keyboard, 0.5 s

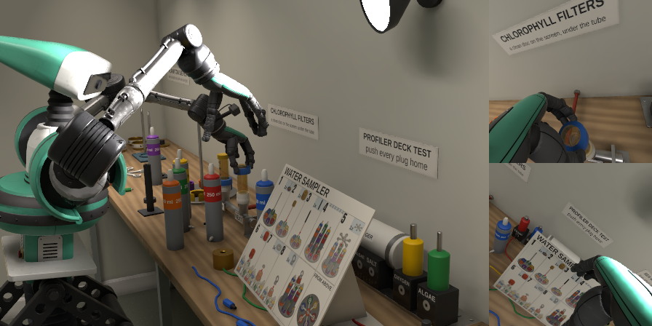R -36 237 1268, 0 100 0, 91 0 41, 96, tips 15 -12 123, 21 106 124, 4 106 125, -13 107 122, -28 104 102. L -23 428 1746, 19 97 -14, -59 0 -81, 42, tips 15 -17 124, 24 -73 125, 6 -75 125, -10 -42 56, -22 -42 51. Base. Camera 623, -1 23 97, 100 4 0

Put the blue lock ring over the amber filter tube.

L> d1 f37 w1 x15
